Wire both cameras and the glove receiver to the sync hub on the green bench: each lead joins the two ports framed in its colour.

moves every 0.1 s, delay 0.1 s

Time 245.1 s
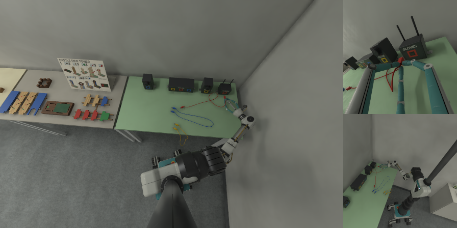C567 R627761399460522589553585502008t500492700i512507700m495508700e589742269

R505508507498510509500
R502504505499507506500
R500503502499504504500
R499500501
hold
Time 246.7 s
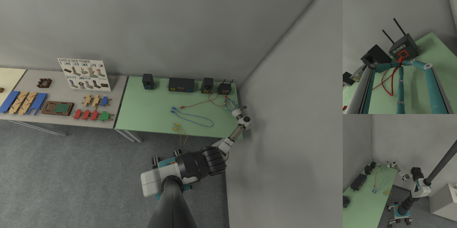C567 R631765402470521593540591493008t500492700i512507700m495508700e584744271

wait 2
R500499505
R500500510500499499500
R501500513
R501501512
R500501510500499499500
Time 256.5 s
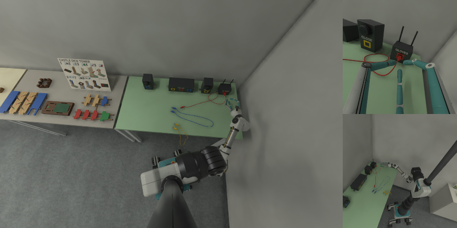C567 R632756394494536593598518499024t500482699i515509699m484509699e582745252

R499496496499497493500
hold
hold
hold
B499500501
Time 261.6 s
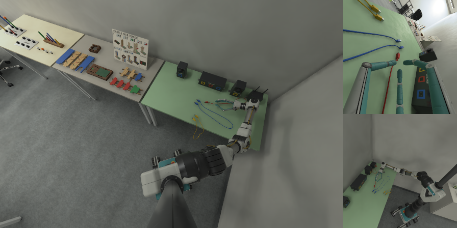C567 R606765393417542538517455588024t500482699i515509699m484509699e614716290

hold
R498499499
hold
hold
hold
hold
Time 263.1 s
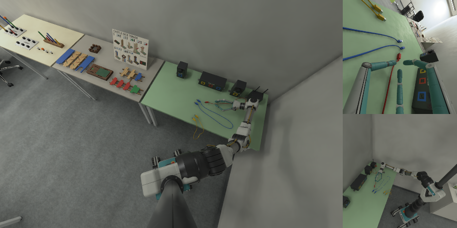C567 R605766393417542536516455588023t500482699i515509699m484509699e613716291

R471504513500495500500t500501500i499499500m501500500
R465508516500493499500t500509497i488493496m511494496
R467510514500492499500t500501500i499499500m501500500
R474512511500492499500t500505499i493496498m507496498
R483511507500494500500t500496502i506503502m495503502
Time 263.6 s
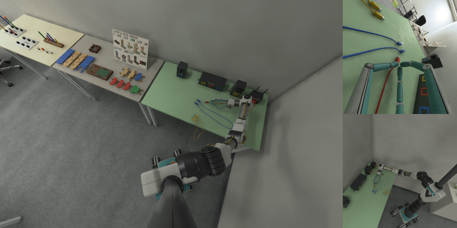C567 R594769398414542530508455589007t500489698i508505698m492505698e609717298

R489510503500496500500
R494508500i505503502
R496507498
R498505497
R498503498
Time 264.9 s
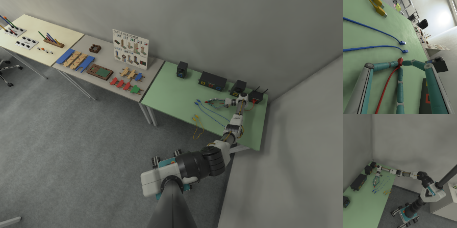C567 R592774400413542526504455589013t500487699i512507700m490508699e605714308

Rt500504500i495497500m503496500
R499502497
R499502498t500504500i495497500m499498500
Rt500501499i496497498m502496498
Rt500505498i490494495m507492496
Rt500508497i486492494m511490495
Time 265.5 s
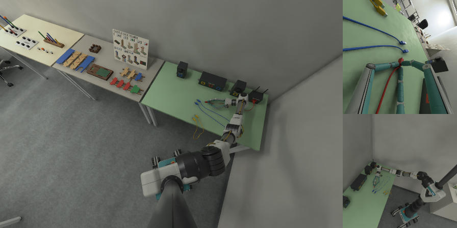C567 R592775400413542525504455589008t500491699i510505700m493507699e605713309

Rt500508497
hold
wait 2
Rt500507498i503502499m506495497
hold
hold
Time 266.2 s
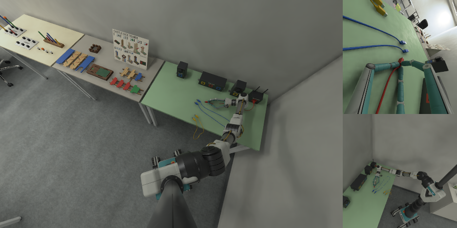C567 R592775400413542525504455589006t500492698i510505700m494507699e605713309

Rt500503499i504502500m505492497
Ri502501501
Ri501500501
hold
hold
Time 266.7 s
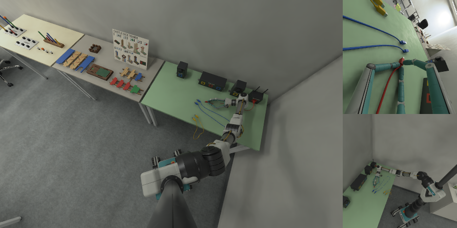C567 R592775400413542525504455589010t500493698i515508700m495508699e605713309

hold
R498496497i499500500
R498491497
R498480497
R498470497
R498468497t500505498m504494498
R498474497
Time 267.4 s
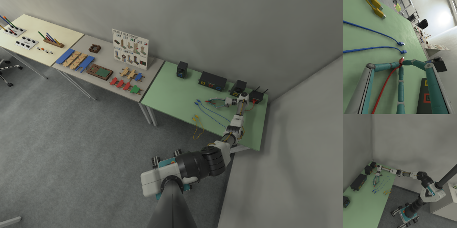C567 R591771399413543525504455589009t500492698i514508700m495507698e606715304

R498482498
R499489498
hold
hold
hold
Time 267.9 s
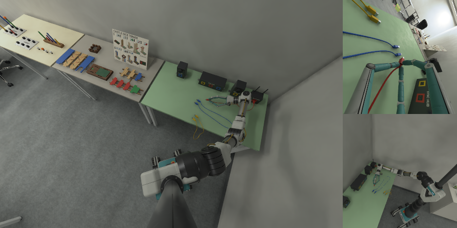C567 R591764399413543525504455589009t500492698i514508700m495508698e608715301

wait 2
R498492498498503502500
R498487498495507503500
R498482497491512505500e507506479
R498480497488516507500e508508474
R497481498487518509500
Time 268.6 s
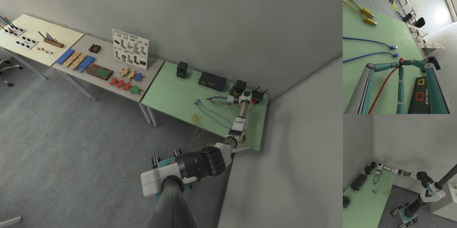C567 R591761399414541529511459591009t500492698i514508700m495508698e609717297

R497483499487519510500
R496485500487519511500
R497487501487518511500
R496489501487518511500
R496491501487518512500
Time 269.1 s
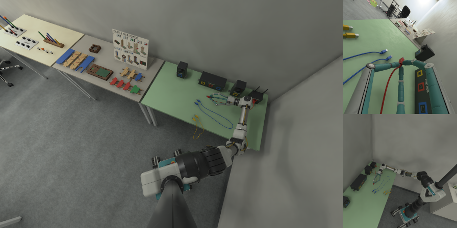C567 R590755401418537543538480590009t500492698i514508700m495508698e610722285

R497492502488519512500
R496494502488518513500
R497495503489518513500
R496497503489518513500
R496497503490518514500
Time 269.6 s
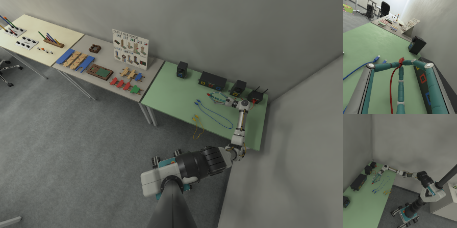C567 R590752403425533557561504579009t500492698i514508700m495508698e608727276

R496497503490518514500
R496498504490518515500
R496499504490518515500
R496501505491518516500
R496501505492517516500
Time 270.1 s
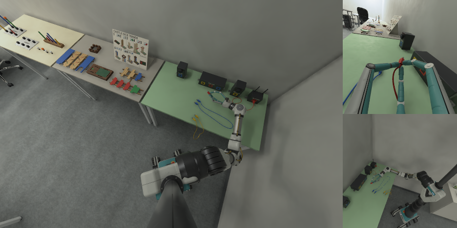C567 R589752406435529570576528559009t500492698i514508700m495508698e604732268

R496502505492517516500
R496502506493517517500
R496504506493517517500
R497505507494517517500
R497505507494517517500
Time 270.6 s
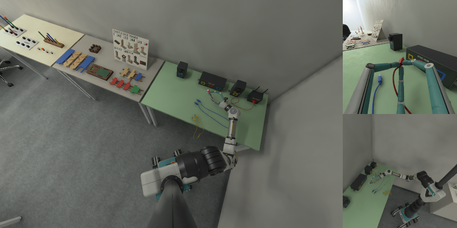C567 R589753410447524582578552535009t500492698i514508700m495508698e597738263

R497505508495517518500
R497506508495517518500
R497507509496517519500
R498508510497517519500
R498508510498516519500
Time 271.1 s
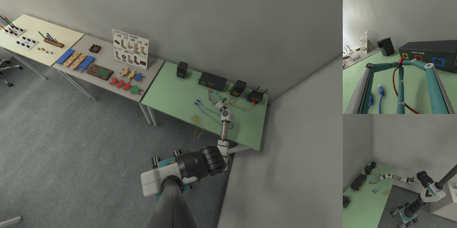C567 R589756414462520590568572512009t500492698i514508700m495508698e586744261

R498510511498516519500
R499511512498516519500
R500512513499516519500
R500513513500516519500
R501512512500514517500
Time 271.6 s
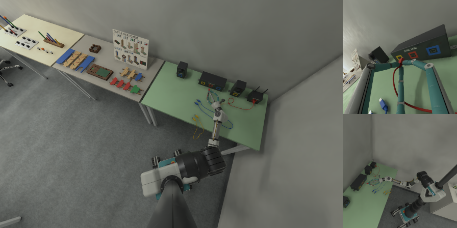C567 R591760420479515597547588497009t500492698i514508700m495508698e570750264

R501511511501512514500
R501508508501509510500
R501506506501506507500
hold
R500500501500502502500
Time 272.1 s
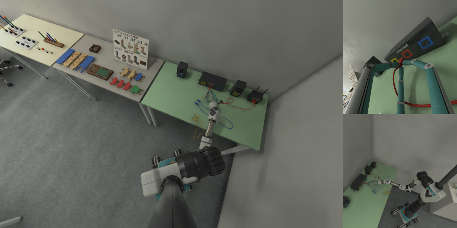C567 R592764424492511599528596492009t500492698i514508700m495508698e557751269

hold
R499499499
hold
hold
hold
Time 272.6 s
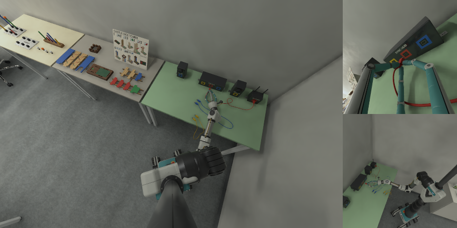C567 R593765425493511599526596491009t500492698i514508700m495508698e556751270

hold
hold
R500498499
R500498500
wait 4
R503499504499499500500
R506500509
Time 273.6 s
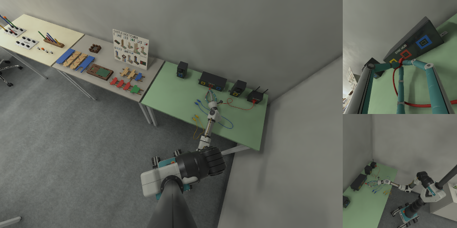C567 R593765425493511599526596491009t500492698i514508700m495508698e556751271

R508501512
R507501511
R506501509499500500500
R503501507
R501501506
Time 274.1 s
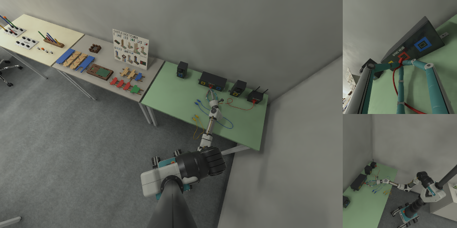C567 R596766429492512599526596490009t500492698i514508700m495508698e559750275

R499500505
R499500504
R498500504
R498500504
R498499504
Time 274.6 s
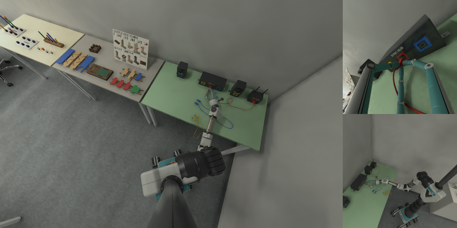C567 R596767432492513599526596490009t500492698i514508700m495508698e560750277

R498499503
R499499503
R499499503
R500499503
R501498503500502500500
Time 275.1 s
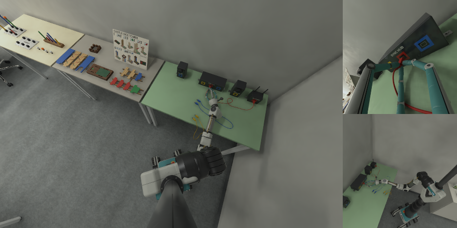C567 R595768433492513599526596490009t500492698i514508700m495508698e560750279

R501497503500504500500i500499500
R501497503500508500500i499499500
R500497503500511500500
R500497503500513500500i499499500
R499497503500514500500
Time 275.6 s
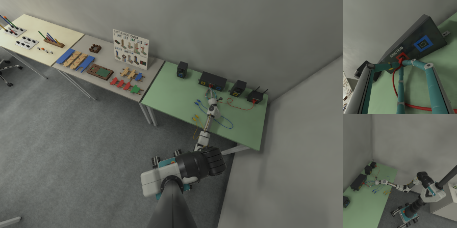C567 R596768434498513599525596488009t500493698i513507700m494508698e554750281

R499497503500515500500
R498498503501515500500
R498497503501515500500
R498498503500515500500
R499498503500511500500
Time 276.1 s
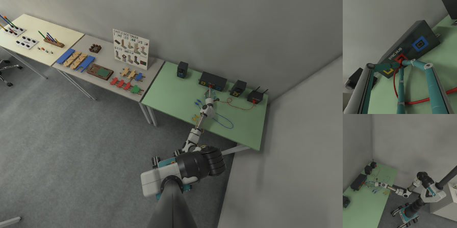C567 R597767434517513598522596484008t500493697i513507700m494509698e535748286

hold
hold
R502498502
hold
hold
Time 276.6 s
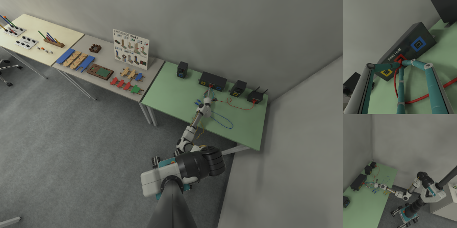C567 R597767434526513596521596481008t500494697i513507700m495509698e526745290

R503498505i500501500
R504498507
R505497509
R506497510
R507496511
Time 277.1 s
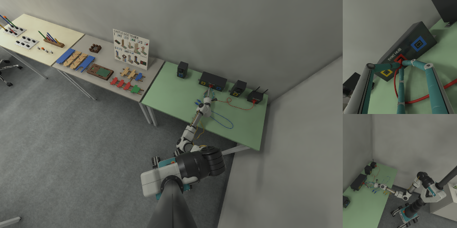C567 R597767435526513596521596481008t500494697i513507700m495510698e526745291

R508496512
hold
hold
hold
Rt500506498m504491498
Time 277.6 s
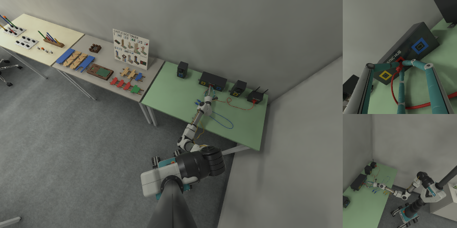C567 R599767438526513596520596481011t500492698i513508700m494511699e528744294

hold
hold
R499498498
R498498495500498500500
R497498492500497500500
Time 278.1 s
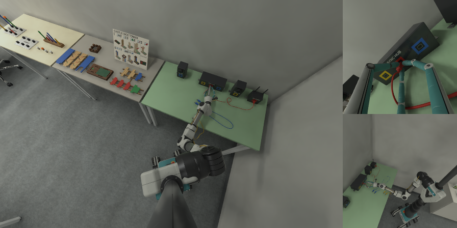C567 R598767438526513596521596481011t500492698i513508700m494511699e527744293

R497498490500496500500
R496498489500496500500
R497497489501495500500
R497497485501491500500
R497496480501486500500
